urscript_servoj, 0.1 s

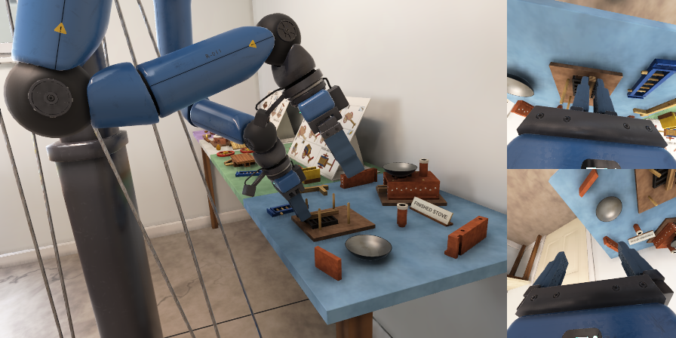R joints -21 -28 134 -14 -82 29, 350 -170 226, 46 -8 -89, 17 99 0, 94. L joints -50 -16 94 -22 -66 66, 319 49 39, 40 6 -92, -14 99 0, 14. Torso joints 845. Base. Camera 154 -698 376, 7 96 -27, 99 -10 -9
servoj([-0.3634, -0.4835, 2.3383, -0.2429, -1.4377, 0.5132]) # right
rq_move(0) # right
servoj([-0.8766, -0.2877, 1.6329, -0.3868, -1.1489, 1.1467]) # left
rq_move(217) # left
set_torso([0.845])
set_base([0.000, 0.000, 0.0000])

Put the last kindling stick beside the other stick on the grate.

servoj([-0.3648, -0.4840, 2.3386, -0.2437, -1.4378, 0.5145]) # right
servoj([-0.9051, -0.3175, 1.7202, -0.3830, -1.2121, 1.1512]) # left
